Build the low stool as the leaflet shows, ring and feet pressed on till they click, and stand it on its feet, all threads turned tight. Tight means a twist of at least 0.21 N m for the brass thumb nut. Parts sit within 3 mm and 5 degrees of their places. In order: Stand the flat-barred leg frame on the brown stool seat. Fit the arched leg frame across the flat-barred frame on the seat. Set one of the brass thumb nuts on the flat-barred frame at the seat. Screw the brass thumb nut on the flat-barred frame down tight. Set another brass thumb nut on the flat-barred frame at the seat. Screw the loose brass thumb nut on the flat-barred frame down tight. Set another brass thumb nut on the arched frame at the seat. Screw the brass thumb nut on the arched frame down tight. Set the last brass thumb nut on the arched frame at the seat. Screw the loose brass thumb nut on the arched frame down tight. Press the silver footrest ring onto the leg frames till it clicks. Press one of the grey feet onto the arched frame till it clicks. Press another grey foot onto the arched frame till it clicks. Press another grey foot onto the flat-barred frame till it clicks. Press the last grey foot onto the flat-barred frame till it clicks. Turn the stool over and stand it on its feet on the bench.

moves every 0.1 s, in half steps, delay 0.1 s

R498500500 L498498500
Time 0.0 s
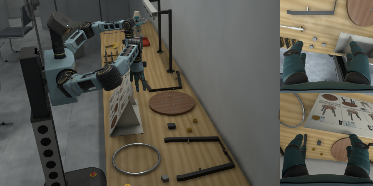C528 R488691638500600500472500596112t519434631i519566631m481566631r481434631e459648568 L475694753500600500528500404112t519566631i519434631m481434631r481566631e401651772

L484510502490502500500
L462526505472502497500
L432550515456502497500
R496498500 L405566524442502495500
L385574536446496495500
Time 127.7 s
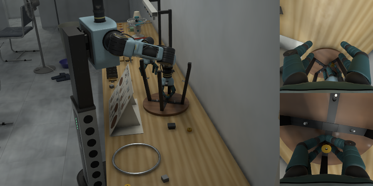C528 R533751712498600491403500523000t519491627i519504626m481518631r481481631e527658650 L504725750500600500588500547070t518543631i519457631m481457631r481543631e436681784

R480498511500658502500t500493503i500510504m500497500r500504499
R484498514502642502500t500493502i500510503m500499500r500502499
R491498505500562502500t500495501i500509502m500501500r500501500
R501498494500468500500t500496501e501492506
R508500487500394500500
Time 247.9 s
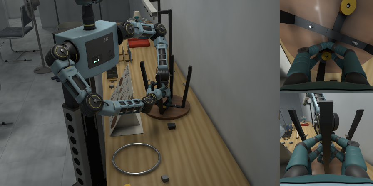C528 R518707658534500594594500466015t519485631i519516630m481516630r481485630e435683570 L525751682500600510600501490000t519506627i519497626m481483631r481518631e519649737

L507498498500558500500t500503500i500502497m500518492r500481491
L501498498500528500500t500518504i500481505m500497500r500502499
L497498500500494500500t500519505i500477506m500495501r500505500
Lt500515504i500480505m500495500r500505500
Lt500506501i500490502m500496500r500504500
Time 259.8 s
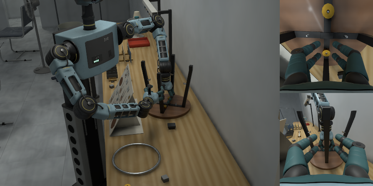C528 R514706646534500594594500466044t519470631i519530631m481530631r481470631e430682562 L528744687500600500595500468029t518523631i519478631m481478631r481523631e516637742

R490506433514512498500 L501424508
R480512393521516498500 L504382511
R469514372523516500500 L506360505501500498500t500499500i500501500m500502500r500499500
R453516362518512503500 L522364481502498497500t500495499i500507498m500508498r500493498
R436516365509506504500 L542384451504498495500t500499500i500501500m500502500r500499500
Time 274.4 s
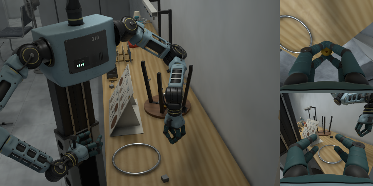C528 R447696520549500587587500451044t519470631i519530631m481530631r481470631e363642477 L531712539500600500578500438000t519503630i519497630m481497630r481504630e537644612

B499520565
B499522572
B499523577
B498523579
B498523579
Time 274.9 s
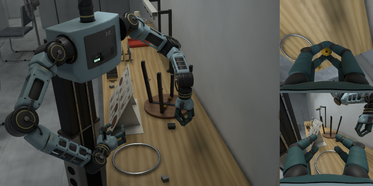C528 R466696534528500596596500472044t519470631i519530631m481530631r481470631e396642473 L544712572500600500590500457000t519503630i519497630m481497630r481504630e532644647

B498523577
B499522574
B499520568
B499518560
B499515550
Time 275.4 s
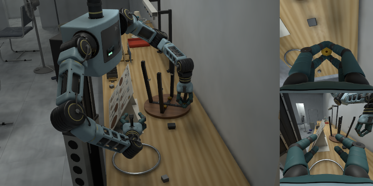C528 R486696559498500600600500502044t519470631i519530631m481530631r481470631e434642478 L549712618500600500599500486000t519503630i519497630m481497630r481504630e517644683

B500512539
B500508527
B500504515
hold
hold
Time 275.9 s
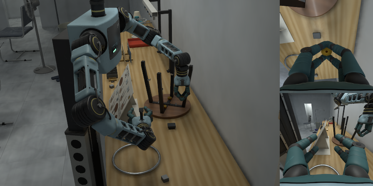C528 R491695569487501599599500513044t519470631i519530631m481530631r481470631e451642484 L548712634500600499600500497000t519503630i519497630m481497630r481504630e507644698

hold
hold
Lt499494497i500510494m500510495r500491495
hold
Lr500490495
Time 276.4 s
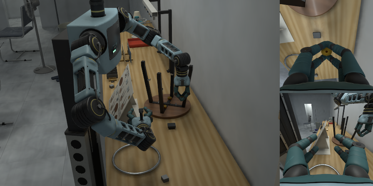C528 R491696568487500599599500513044t519470631i519530631m481530631r481470631e451642484 L548712634500600500600500496000t519503630i519497630m481497630r481504630e507644697

Li500511495
Lm500511495
hold
Lt499493497m500511494r500489495
Li500511494
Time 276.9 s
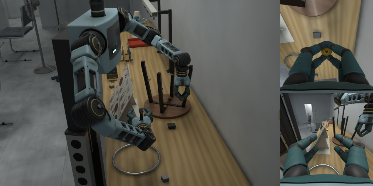C528 R491696568487500599599500513044t519470631i519530631m481530631r481470631e451642484 L548712634500600500600500496000t519503630i519497630m481498630r481504630e507644698

Li500512494m500511494
R498498501502502499500t500499500i500501500m500501500r500499500 L497496504502498499500r500488494
R501492502505516497500 L497478521506484495500m500512494
R504484505513532494500 L495458545512466492500i500513493
R506474508518550491500 L490444576514446488500
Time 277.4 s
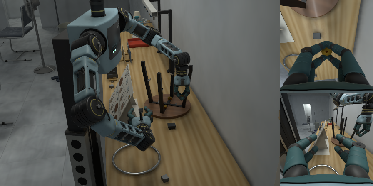C528 R491695568491499600600499509045t519469631i519531631m481530631r481469631e450642484 L548711635501600502600499500000t519503630i519497630m481498630r481504630e507643698

R512468510522564491500 L484440604513432489500
R519464515523572493500 L478450624509422491500
R528462520522576496500 L474464638504418494500
R540462527520578499500 L472484643500418496500
R552462537517580503500 L468502645496418497500
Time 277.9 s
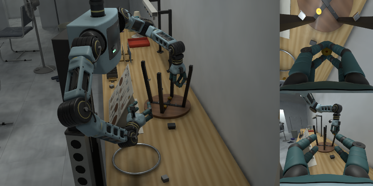C528 R496688571534484593594496465046t519469631i519531631m481531631r481469631e439642484 L544701657504599509588492547000t519503630i519497630m481498630r481504630e499634711

R563464556513578509500 L464524640493418499500
R572468578511574513500 L462542637489418501500
R572478601503558516500 L462568623487424502500
R567490619499540516500 L468588607487432500500
R555504631495516516500 L479608575489452501500
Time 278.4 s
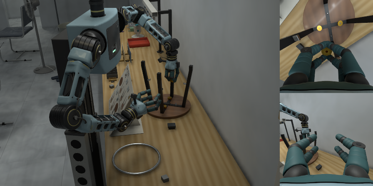C528 R510682585574481565566504425046t519469631i519531631m481531631r481469631e427653496 L537709684500600504550496586000t519503630i519497630m481498630r481504630e487615723

R542516640491498513500 L494618543493472499500
R530526643489482510500 L503626514497488499500
R518534645488470508500 L510626497
R508540643487460506500 L509616491
R496544642487454504500 L509598491
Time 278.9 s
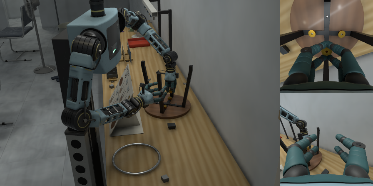C528 R518687613572490569569505428046t519469631i519531631m481531631r481469631e431668517 L537733691500600499534501594000t519503630i519497630m481498630r481504630e487625720

R489548641486448503500 L505566493
R486548639487444500500
R484548626487446500500
R485542605488452499500 L498502496
R490530570491466500500 Lt499495498i500508496m500507496r500492496
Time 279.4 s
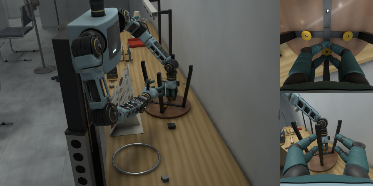C528 R516696641545497589589501455046t519469631i519531631m481531631r481469631e457671526 L538744691500600500534500594000t519503630i519497630m481498630r481504630e489636715

hold
hold
Lr500492497
hold
L497498499
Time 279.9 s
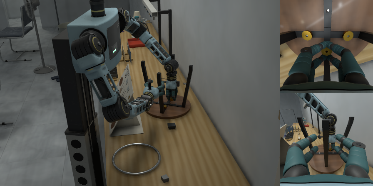C528 R515699647535500594594500465046t519469631i519531631m481531631r481469631e469668531 L538744690500600500535500594000t519503630i519497630m481497630r481504630e489636715

hold
hold
R497498499 L509502496
L522506491m500508496
L532508489i500509496r500491496
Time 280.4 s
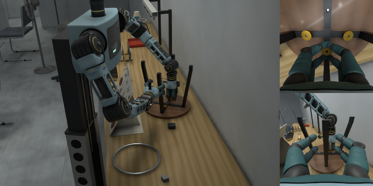C528 R515699647535500594594500465046t519469631i519531631m481531631r481469631e469668531 L539744690500600500535500594000t519503630i519497630m481497630r481504631e489636715

L535510490m500509496
L525506492500500500500t499494497i500510495r500491495
Lr500490495
Lm500510495
L499498498
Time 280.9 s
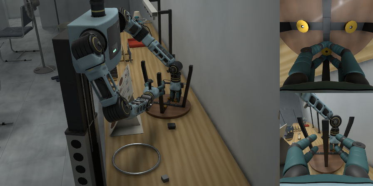C528 R515699647535500594594500465046t519469631i519531631m481531631r481469631e469668531 L544746689500600500535500594000t519503630i519497631m481497630r481504630e491640711

hold
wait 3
L498498496
hold
hold
hold
